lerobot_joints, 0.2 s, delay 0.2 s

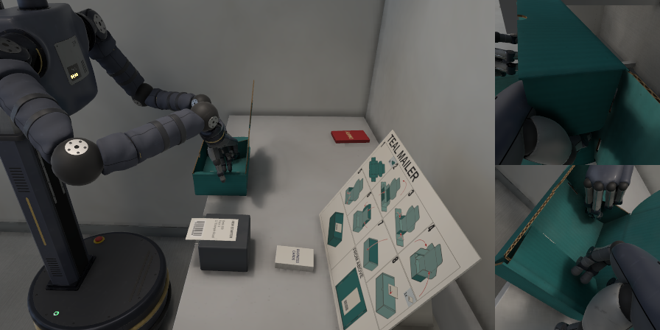R joints 57 38 -68 93 74 -62 -44, 550 -119 828, 22 -16 -96, 7 99 -15, 59, tips 15 10 125, 24 85 126, 6 82 125, -10 40 66, -21 39 60. L joints 17 28 -33 98 55 -42 -88, 562 88 774, 74 -8 -66, 10 99 -1, 0, tips 18 -42 122, 22 -55 126, 5 -50 123, -10 -43 56, -22 -41 51. Torso joints 669. Base. Camera 663 -1011 1380, -4 86 -51, 100 4 -1
{"right_j1.pos": 57.4, "right_j2.pos": 38.4, "right_j3.pos": -67.6, "right_j4.pos": 93.3, "right_j5.pos": 74.3, "right_j6.pos": -62.4, "right_j7.pos": -44.0, "right_grip.pos": 61, "right_thumb_x.pos": 15.0, "right_thumb_y.pos": 9.8, "right_thumb_z.pos": 124.7, "right_index_x.pos": 23.7, "right_index_y.pos": 84.8, "right_index_z.pos": 125.5, "right_middle_x.pos": 6.3, "right_middle_y.pos": 81.8, "right_middle_z.pos": 125.1, "right_ring_x.pos": -9.7, "right_ring_y.pos": 40.3, "right_ring_z.pos": 65.8, "right_little_x.pos": -21.5, "right_little_y.pos": 38.6, "right_little_z.pos": 59.6, "left_j1.pos": 17.4, "left_j2.pos": 27.6, "left_j3.pos": -33.4, "left_j4.pos": 98.1, "left_j5.pos": 55.1, "left_j6.pos": -42.4, "left_j7.pos": -88.0, "left_grip.pos": 0, "left_thumb_x.pos": 18.5, "left_thumb_y.pos": -42.1, "left_thumb_z.pos": 121.6, "left_index_x.pos": 21.8, "left_index_y.pos": -54.6, "left_index_z.pos": 125.9, "left_middle_x.pos": 5.3, "left_middle_y.pos": -50.2, "left_middle_z.pos": 123.1, "left_ring_x.pos": -9.9, "left_ring_y.pos": -43.4, "left_ring_z.pos": 55.7, "left_little_x.pos": -21.7, "left_little_y.pos": -41.5, "left_little_z.pos": 50.7, "t1.pos": 669.3, "forward.pos": 0.0, "left.pos": 0.0, "turn_left.pos": 0.0}

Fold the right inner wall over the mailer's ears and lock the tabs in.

{"right_j1.pos": 58.0, "right_j2.pos": 37.3, "right_j3.pos": -71.3, "right_j4.pos": 93.9, "right_j5.pos": 67.1, "right_j6.pos": -62.4, "right_j7.pos": -39.4, "right_grip.pos": 52, "right_thumb_x.pos": 15.0, "right_thumb_y.pos": 15.2, "right_thumb_z.pos": 124.8, "right_index_x.pos": 23.8, "right_index_y.pos": 82.3, "right_index_z.pos": 125.5, "right_middle_x.pos": 6.2, "right_middle_y.pos": 79.4, "right_middle_z.pos": 125.5, "right_ring_x.pos": -9.7, "right_ring_y.pos": 40.4, "right_ring_z.pos": 65.4, "right_little_x.pos": -21.3, "right_little_y.pos": 38.6, "right_little_z.pos": 59.6, "left_j1.pos": 17.3, "left_j2.pos": 27.4, "left_j3.pos": -34.0, "left_j4.pos": 95.9, "left_j5.pos": 56.3, "left_j6.pos": -41.3, "left_j7.pos": -90.0, "left_grip.pos": 0, "left_thumb_x.pos": 20.6, "left_thumb_y.pos": -71.5, "left_thumb_z.pos": 105.0, "left_index_x.pos": 19.1, "left_index_y.pos": -33.3, "left_index_z.pos": 115.9, "left_middle_x.pos": 4.9, "left_middle_y.pos": -37.7, "left_middle_z.pos": 115.6, "left_ring_x.pos": -10.3, "left_ring_y.pos": -42.9, "left_ring_z.pos": 55.8, "left_little_x.pos": -21.3, "left_little_y.pos": -41.3, "left_little_z.pos": 50.9, "t1.pos": 669.2, "forward.pos": 0.0, "left.pos": 0.0, "turn_left.pos": 0.0}
